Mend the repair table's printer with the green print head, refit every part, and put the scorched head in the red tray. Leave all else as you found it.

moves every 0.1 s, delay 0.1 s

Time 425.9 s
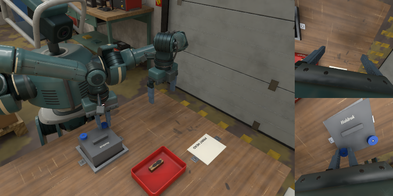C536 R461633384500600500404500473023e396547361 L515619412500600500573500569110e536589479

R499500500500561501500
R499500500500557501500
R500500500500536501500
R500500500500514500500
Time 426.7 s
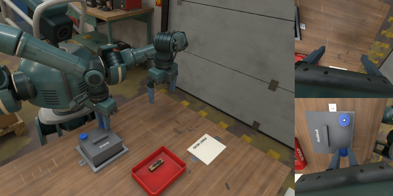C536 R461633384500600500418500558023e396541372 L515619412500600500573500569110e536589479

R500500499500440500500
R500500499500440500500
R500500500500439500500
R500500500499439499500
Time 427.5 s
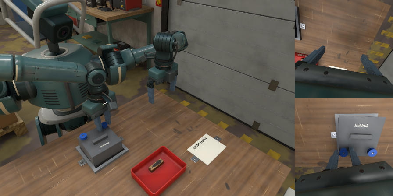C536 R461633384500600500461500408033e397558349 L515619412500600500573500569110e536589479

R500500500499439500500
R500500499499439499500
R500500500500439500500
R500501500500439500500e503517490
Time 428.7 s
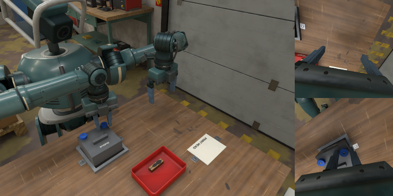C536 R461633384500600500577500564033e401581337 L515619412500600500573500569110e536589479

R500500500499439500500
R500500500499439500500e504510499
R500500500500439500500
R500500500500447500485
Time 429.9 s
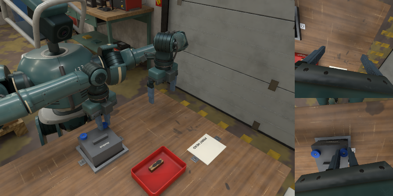C536 R461633385500600500578500563023e401579338 L515619412500600500573500569110e536589479

R500501499500561500500
R500501499500561500500e496482506
R500501499500562500500
R500501499500562500500
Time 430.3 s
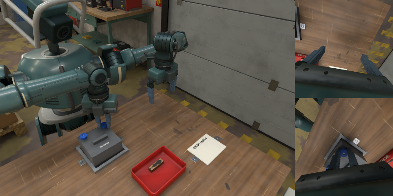C536 R461633385500600500598500480023e399572340 L515619412500600500573500569110e536588479

R499501499501561500500
R499501499501561500500e495481510
R499501499500561501500
R500501499500561501500
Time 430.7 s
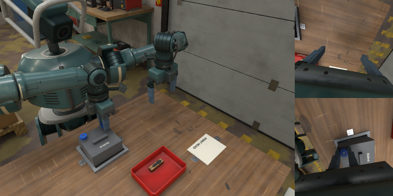C536 R461633384501600500546500411023e398565344 L515619412500600500573500569110e536589479

R500501499500561501500
R500501499500561501500e497478516
R499500500500561501500
R499500500500561501500
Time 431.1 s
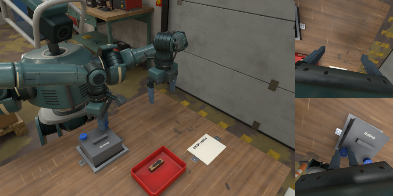C536 R461633384500600500460500408023e397556351 L515619412500600500573500569110e536589479

R500500500501561500500
R500500500501561500500
R500500500500561501500e499480526
R500500500500561501500
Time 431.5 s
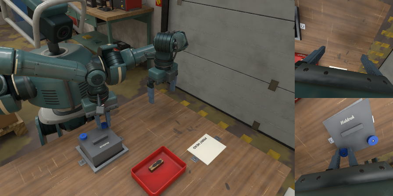C536 R461633384500600500407500463023e396550357 L515619412500600500573500569110e536589479

R500500501500561500500
R500500500500557501500
R500500500500536501500
R500500500500514500500
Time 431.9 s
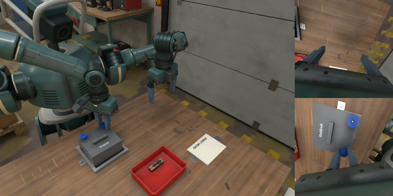C536 R461633384500600500412500547023e396543368 L515619412500600500573500569110e536589479

hold
hold
R500500500500475500510
R500500500500450500500
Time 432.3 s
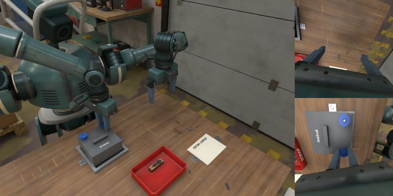C536 R461633384500600500418500558022e396542370 L515619412500600500573500569110e536589479

R500500499500440500500
R500500500500440500500
R500500500500439499500
R500500500500439499500e501518478
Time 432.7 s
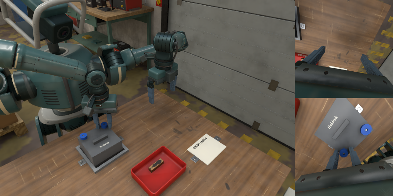C536 R461633384499600500401499483033e396549359 L515619412500600500573500569110e536589479

R500501500499439499500
R500500500499439500500
R500500500500439500500
R501500500500439500500
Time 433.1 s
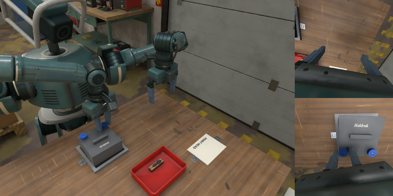C536 R461633384500600500461500408033e397559348 L515619412500600500573500569110e536589479

R500501500500439499500e503519487
R500501500500439499500
R500500500500439500500
R500500500499439500500
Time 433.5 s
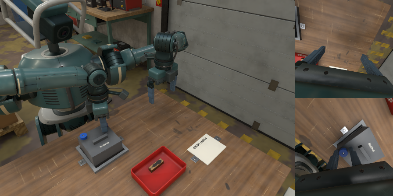C536 R461633384500600500547500412033e398568342 L515619412500600500573500569110e536589479

R500500500499439500500
R500500500500439500500e503515493
R500500500500439500500
R500500500500439500500
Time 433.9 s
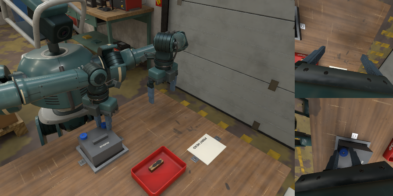C536 R461633384500600500598500481033e400575339 L515619412500600500573500569110e536589479

R500501500500439500500
R500500500500439500500
R500500501500439500500
R500500501500439500500e503510498
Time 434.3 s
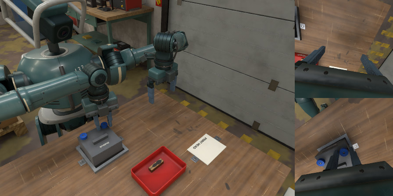C536 R461633384500600500577500564033e402582337 L515619412500600500573500569110e536589479

R500500500500439500500
R500500500500439499500
R500500500500439499500
R500500500499447500485
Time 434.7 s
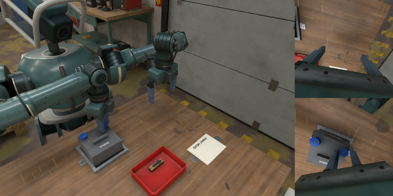C536 R461633384500600501499499600033e403587336 L515619412500600500573500569110e536589479

R500500500499487500500
R500500500500532500500
R499500500500557500500e496487501
R500501500500562500500
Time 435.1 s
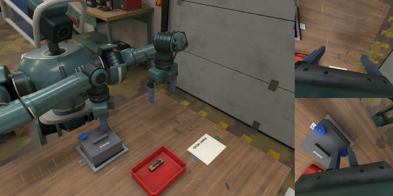C536 R461633385500600500500500600023e403586336 L515619412500600500573500569110e536589479

R500501500501562500500
R500500499501561500500e496486503
R500501500501561500500
R500501500501561500500
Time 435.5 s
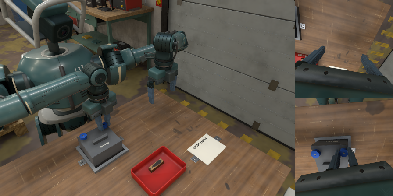C536 R461633384500600500577500563023e401580338 L515619412500600500573500569110e536589479

R500501500501561500500e496484505
R500501500501562500500
R500501499501562500500
R500501499500561500500
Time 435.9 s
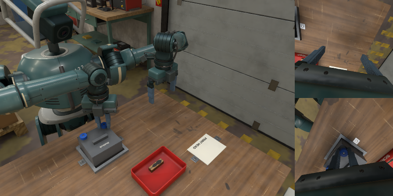C536 R461633384500600500600500490023e400575339 L515619412500600500573500569110e536589479

R500501499500561500500e496481509
R500500499500561500500
R500501499500561501500
R500501499500561501500e497480512
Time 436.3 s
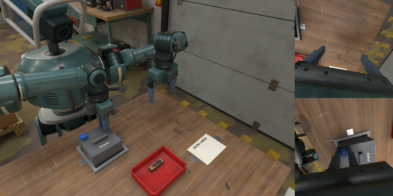C536 R461633384501600500546500411023e398566344 L515619412500600500573500569110e536589479

R500501499500562501500
R500501500500561500500
R500500499500561500500
R500500499501561501500e498478519
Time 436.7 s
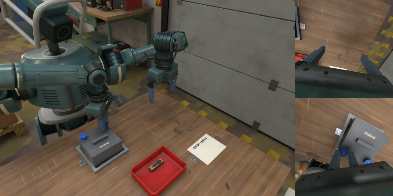C536 R461633384500600500460500408023e397558350 L515619412500600500573500569110e536589479

R500500500501561501500
R500500500500561500500
R500500500500561500500
R500500500500561501500
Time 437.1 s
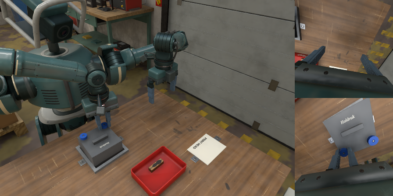C536 R461633384500600500404500473023e396549359 L515619412500600500573500569110e536589479

R500500500500561501500
R499500500500557501500
R499500500500536501500
R500500500500514501500
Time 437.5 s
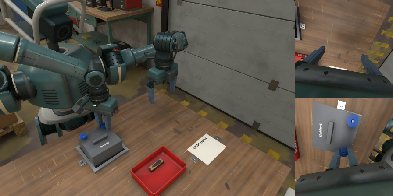C536 R461634384500600500415500553023e396543368 L515619412500600500573500569110e536589479

R500500500
R500500500500500500500
hold
hold
R500500500500476500510
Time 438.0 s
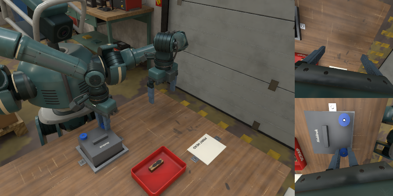C536 R461634384500600500418500557022e396542369 L515619412500600500573500569110e536589479

R500500500500451500500
R500500499500440500500
R500500499499440500500
R500501500499441499500
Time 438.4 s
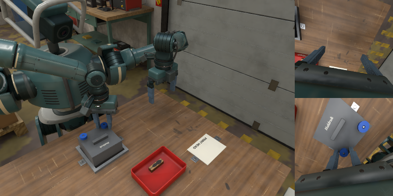C536 R461633384500600500401500484032e396549358 L515619412500600500573500569110e536589479

R500501500500440499500
R500500500500440500500e502519481
R500500500500440500500
R500500500500440500500
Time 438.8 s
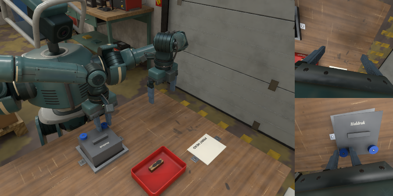C536 R461633384500600500449500414032e397557349 L515619412500600500573500569110e536589479

R500500500500440499500
R500500500500440499500
R500500500499440500500e503517490
R500500500499440500500
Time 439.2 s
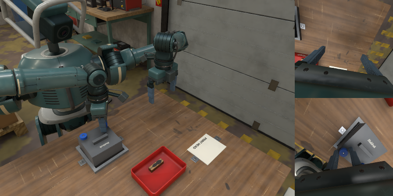C536 R461633384500600500533500406032e398566343 L515619412500600500573500569110e536589479

R501500501500440500500
R500501500500440500500
R500501500500440500500e503515493
R500500500500440500500
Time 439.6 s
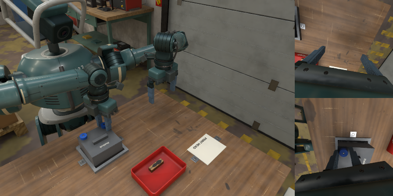C536 R461633384500600500594500465032e400574340 L515619412500600500573500569110e536589479

R500499500500440500500
R500500500500440500500
R500500500500440500500
R500500501500440499500e503513497
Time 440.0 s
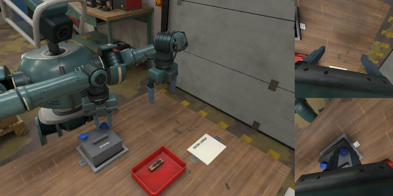C536 R461633384500600500587500549032e401581337 L515619412500600500573500569110e536589479

R500500501500447500485
R500501500500486500500
R500500500500528500500
R500500500500550500500
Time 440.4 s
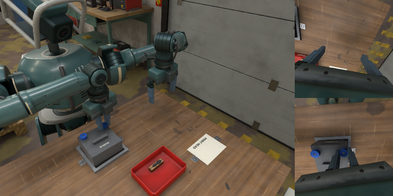C536 R461633384500600500573500568023e401582337 L515619412500600500573500569110e536589479

R500500500500554500500e497485504
R500500499500554500500
R500500499500554500500
R500501499500554500500
